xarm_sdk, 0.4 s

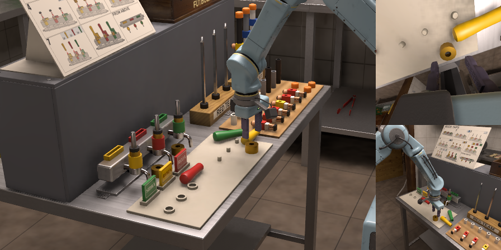R 561 -147 70, 0 -1 -100, -24 -97 1, 48. Base. Camera 8 1260 741, 42 -82 -39, -89 -44 -4
arm.set_servo_cartesian([561.3, -147.3, 69.8, 179.7, -0.1, -13.6])
arm.set_gripper_position(563)
base.move(0.0, 0.0, 0.0)

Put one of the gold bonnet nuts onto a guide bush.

arm.set_servo_cartesian([561.1, -149.3, 57.4, 179.6, -0.2, -13.5])
arm.set_gripper_position(556)
base.move(0.0, -0.3, 0.0)
